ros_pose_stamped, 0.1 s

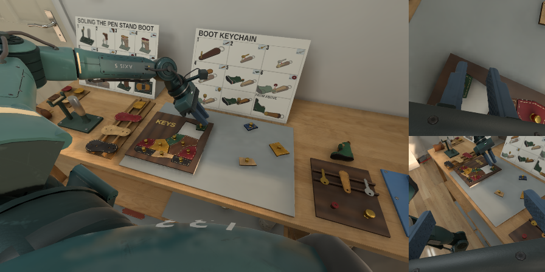R 300 -248 373, 20 91 -36, 98 -20 3, 110. L 499 295 81, 25 -50 -83, -89 -45 0, 25. Base. Head 32 47. Camera 96 42 505, 58 36 -73, 53 -85 0
right_pose: {position: {x: 0.3001, y: -0.2479, z: 0.3727}, orientation: {x: -0.634, y: -0.527, z: -0.446, w: 0.348}}
right_gripper: {position: 0.1100}
left_pose: {position: {x: 0.4987, y: 0.2945, z: 0.0810}, orientation: {x: 0.814, y: -0.502, z: 0.248, w: 0.154}}
left_gripper: {position: 0.0253}
base: {forward: 0.0000, left: 0.0000, turn_left: 0.000}
head: {pan: 0.561, tilt: 0.823}

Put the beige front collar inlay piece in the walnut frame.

right_pose: {position: {x: 0.3003, y: -0.2481, z: 0.3725}, orientation: {x: -0.634, y: -0.527, z: -0.446, w: 0.348}}
left_pose: {position: {x: 0.4868, y: 0.2659, z: 0.0869}, orientation: {x: 0.856, y: -0.425, z: 0.264, w: 0.132}}
